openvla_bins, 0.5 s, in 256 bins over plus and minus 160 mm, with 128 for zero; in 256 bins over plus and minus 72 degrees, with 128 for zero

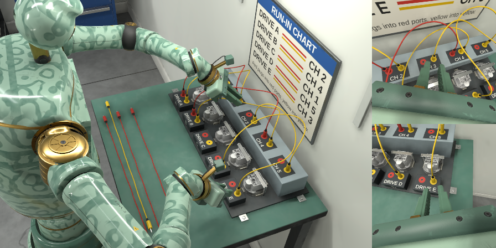R 112 190 1148, 59 18 79, 65 47 -60, 18. L 170 -81 1313, 72 51 46, -13 76 -64, 18. Base. Camera 1052, 0 -70 -71

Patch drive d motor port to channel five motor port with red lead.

103 132 109 91 103 119 42 58 96 120 150 121 164 42 128 128 128
